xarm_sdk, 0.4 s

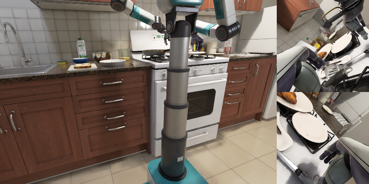R 367 -418 1012, 1 -3 -100, 31 -95 3, 38, tips 15 21 122, 21 74 123, 4 74 123, -12 75 120, -28 76 107. L 469 -222 1080, 23 -32 -92, -34 86 -38, 55, tips 15 -13 122, 21 -83 123, 4 -83 123, -12 -83 120, -28 -85 106. Camera -666 468 1075, 89 -31 -32, -34 -94 -3
right.set_servo_cartesian([367.5, -418.2, 1012.4, 178.4, 0.2, 18.1])
right.set_gripper_position(348)
right.move_thumb(14.8, 20.7, 122.1)
right.move_index(21.2, 73.8, 123.1)
right.move_middle(4.0, 73.8, 122.9)
right.move_ring(-12.4, 75.1, 119.8)
right.move_little(-27.7, 76.4, 107.2)
left.set_servo_cartesian([469.5, -222.3, 1080.1, -157.4, 5.3, -156.0])
left.set_gripper_position(504)
left.move_thumb(14.8, -12.7, 122.2)
left.move_index(21.2, -82.9, 122.9)
left.move_middle(4.1, -83.0, 122.8)
left.move_ring(-12.4, -83.1, 119.7)
left.move_little(-27.9, -84.5, 105.7)

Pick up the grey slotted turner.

right.set_servo_cartesian([362.4, -409.2, 983.4, 177.8, -0.1, 10.6])
right.set_gripper_position(351)
right.move_thumb(15.2, 20.1, 121.9)
right.move_index(21.1, 74.0, 123.1)
right.move_middle(4.1, 73.4, 123.0)
right.move_ring(-12.4, 74.9, 119.8)
right.move_little(-27.6, 76.2, 107.0)
left.set_servo_cartesian([465.3, -237.2, 1060.3, -155.8, 7.1, -162.5])
left.set_gripper_position(503)
left.move_thumb(15.0, -12.5, 122.2)
left.move_index(21.1, -82.9, 123.0)
left.move_middle(4.1, -82.8, 122.0)
left.move_ring(-12.4, -83.0, 119.7)
left.move_little(-27.5, -85.3, 105.9)
